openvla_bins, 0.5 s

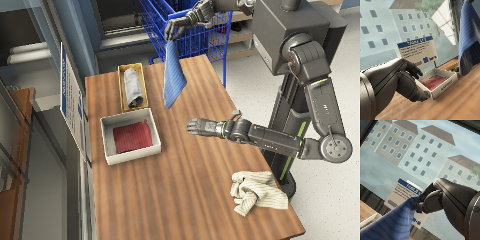R -42 -327 1217, -48 85 23, -71 -23 -66, 0, tips 11 32 105, 16 41 105, 4 39 106, -11 38 102, -23 40 92. L 66 26 1160, -37 15 91, 90 30 32, 40, tips 13 -13 104, 18 -66 105, 3 -66 105, -11 -66 102, -23 -68 91. Base. Camera 1906, -3 -67 -74

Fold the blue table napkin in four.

128 128 128 128 128 128 0 128 128 128 128 128 128 128 128 128 128 128 128 128 128 128 125 126 132 132 130 126 144 128 131 128 128 125 128 128 125 128 128 125 128 128 125 128 128 128 128
